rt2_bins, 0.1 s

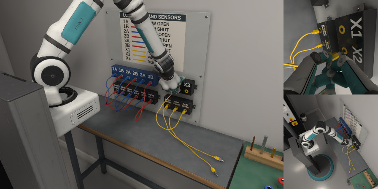R 614 -197 1129, 57 8 -82, 38 -91 18, 14, tips 0 -7 145, -14 4 120, 15 22 108, -7 7 148, 20 7 92. Base. Camera -322 -642 1646, 73 51 -46, 56 -83 -4

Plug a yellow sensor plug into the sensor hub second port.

0 128 128 128 128 128 128 255 128 128 128 128 128 128 128 128 128 128 128 128 128 128 128 128 128 128
